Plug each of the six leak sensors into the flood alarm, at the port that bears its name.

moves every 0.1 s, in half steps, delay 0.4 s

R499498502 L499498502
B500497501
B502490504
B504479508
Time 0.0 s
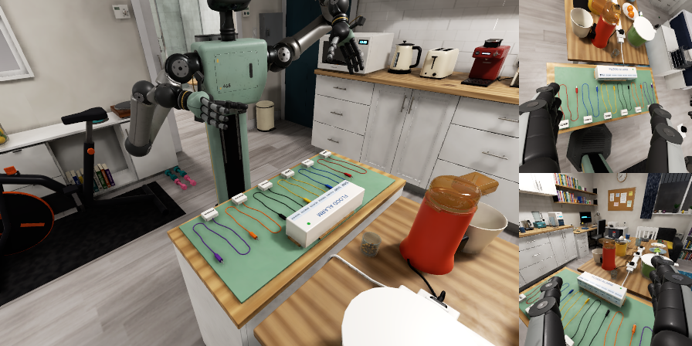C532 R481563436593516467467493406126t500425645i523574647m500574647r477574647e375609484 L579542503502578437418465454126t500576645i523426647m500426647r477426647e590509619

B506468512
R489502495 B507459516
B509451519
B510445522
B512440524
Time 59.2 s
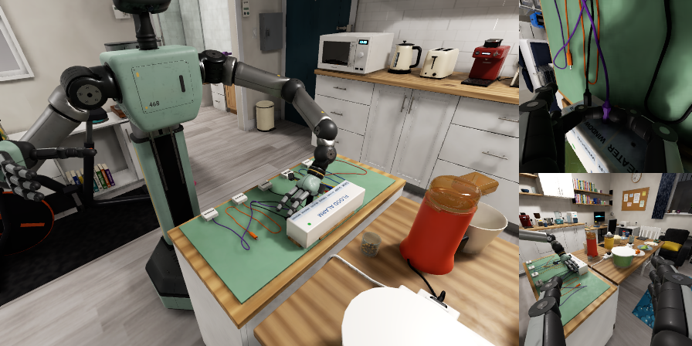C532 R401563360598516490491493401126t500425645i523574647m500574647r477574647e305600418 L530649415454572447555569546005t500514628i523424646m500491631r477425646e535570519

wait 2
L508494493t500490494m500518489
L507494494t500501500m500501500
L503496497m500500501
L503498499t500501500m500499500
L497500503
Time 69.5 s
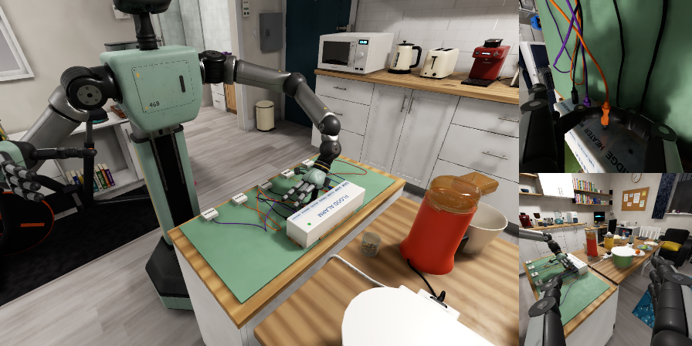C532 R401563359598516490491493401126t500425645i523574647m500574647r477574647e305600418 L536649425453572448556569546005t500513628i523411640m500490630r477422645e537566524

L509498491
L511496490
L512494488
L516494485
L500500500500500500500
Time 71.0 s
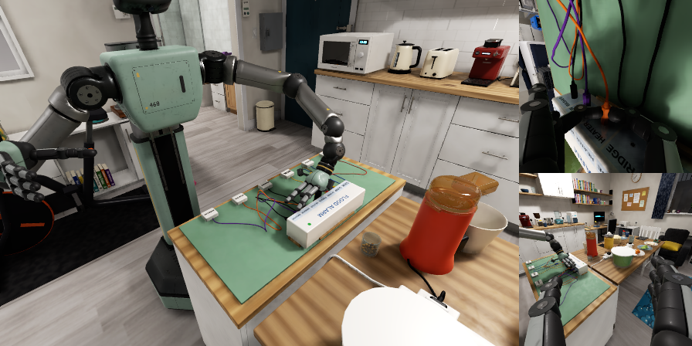C532 R402563359598516490491493401126t500425645i523574647m500574647r477574647e305600418 L538649422453572449555569546005t500512628i523411640m500490630r477422645e536566521

L498498504t500489493m500520488
L497498507498500499500t500499499m500503499
L495498506t500501500m500501500
Lm500500499
Lt500501499m500500499
Lm500500499
Lt500504499m500496499
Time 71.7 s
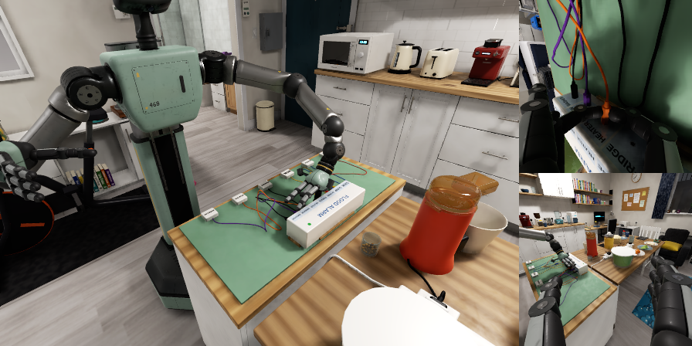C532 R402563359598516490491493401126t500425645i523574647m500574647r477574647e305600418 L538649423453572448556569546007t500514629i523411640m500489632r477422645e536566522

Lt500507500i500493495m500493499r500489494
L499498502t500508501i500491493m500492499r500486492
Lt500503501i500493495m500496500r500482490
Li500496497r500486491
Li500496497m500501501r500489492
Li500496496
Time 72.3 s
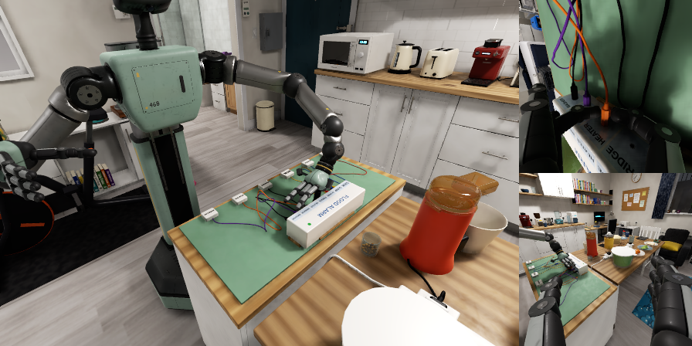C532 R401563359598516490491493401126t500425645i523574647m500574647r477574647e305600418 L537649423453572448556569546017t500518628i523409638m500484630r477418643e536566522

Li500496496
Li500496497r500497497
L498498504
L496498505
L495498506i500496496r500497497
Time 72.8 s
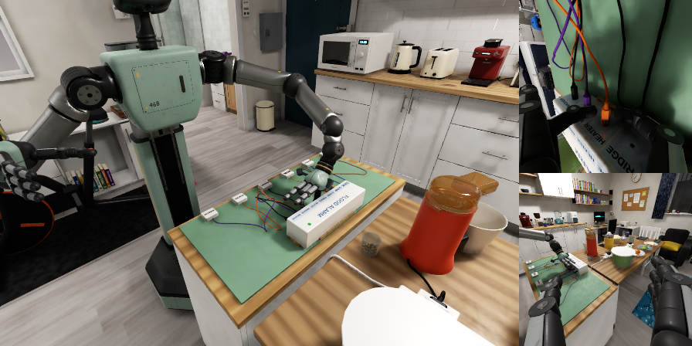C532 R401563359598516490491493401126t500425645i523574647m500574647r477574647e305600418 L538649423453572448556569546021t500520628i523403634m500482631r477399631e536566522

L499496508i500496496
L506488511
L512476521
L519464531
L524458544502500495500
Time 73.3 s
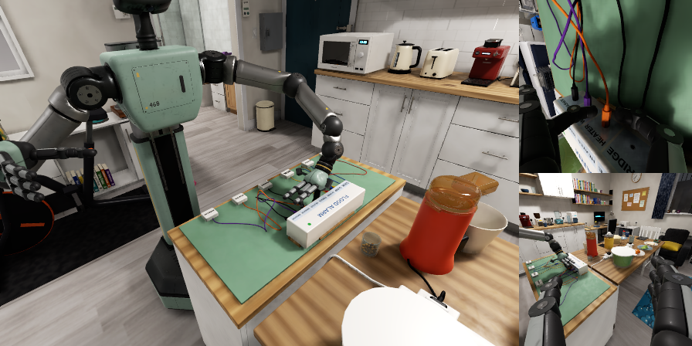C532 R401563359598516490491493401126t500425645i523574647m500574647r477574647e305600418 L537649424453572448556569546021t500520629i523401633m500482631r477400631e536566523

L527458556505498485500
L526464564506498477500
L524470568509498471500
L525476566510498467500
L526484563513498466500
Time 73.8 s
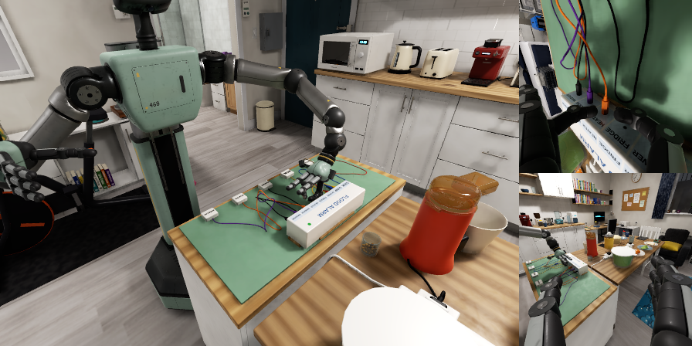C532 R402563359598516490491493401126t500425645i523574647m500574647r477574647e305600418 L541642430454573449557568546021t500520629i523402633m500482631r477399631e538561529

L530490560516498470500
L535496558521496472500
L540506553525496474500
L543514546527498479500
L544522538527498484500e509488460
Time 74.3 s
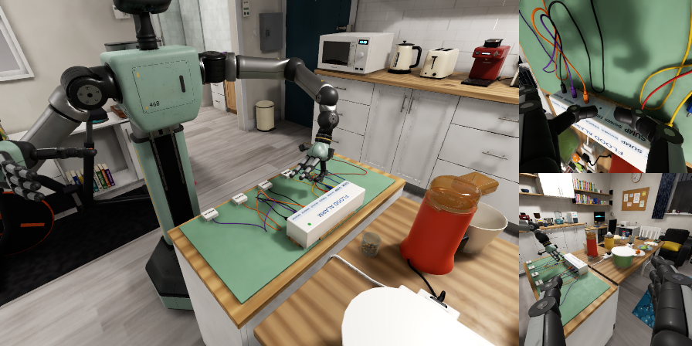C532 R401563359598516490491493401126t500425645i523574647m500574647r477574647e305600418 L550635449480587456572544554021t500520629i523402633m500482631r477399631e537553549

L541528530524498487500
L535528525518498489500
L524526520512498492500
L518522515507500494500
L511516509504500495500
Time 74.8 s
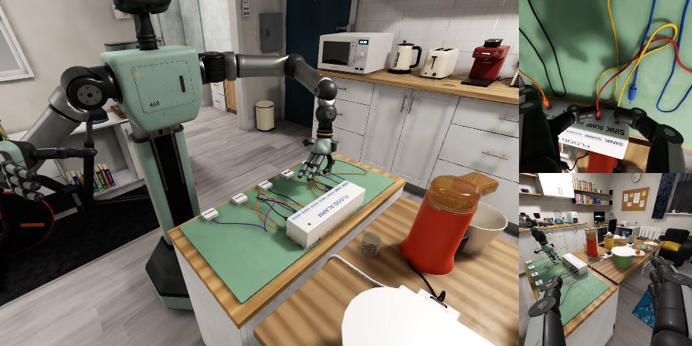C532 R402563359598516490491493401126t500425645i523574647m500574647r477574647e305600418 L561639462499597477577516562021t500520629i523402633m500482631r477399631e538550544

L506508505
hold
hold
hold
hold
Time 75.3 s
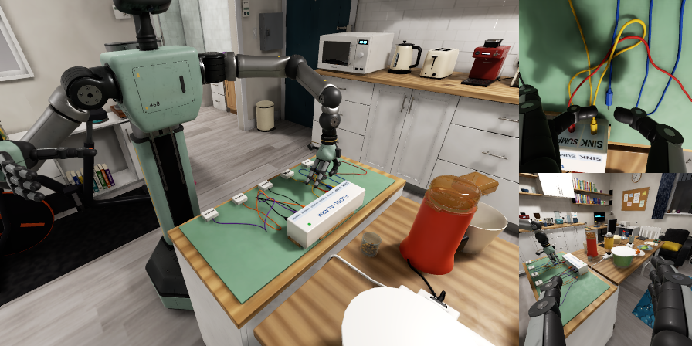C532 R402563359598516490491493401126t500425645i523574647m500574647r477574647e305600418 L567645466505599486577505564021t500520629i523402633m500482631r477399631e539551541

hold
hold
hold
L498498499
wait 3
L500508500
L503520497
L504532495
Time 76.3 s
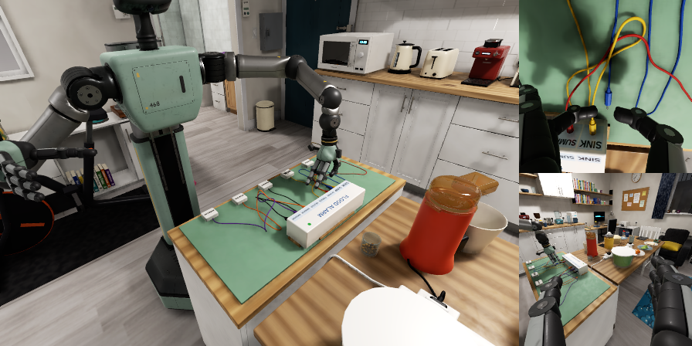C532 R402563359598516490491493401126t500425645i523574647m500574647r477574647e305600418 L567645465505599486577505564021t500520629i523402633m500482631r477399631e539551541

L504540495
L503538497
L499532502
L497522501
L498512504
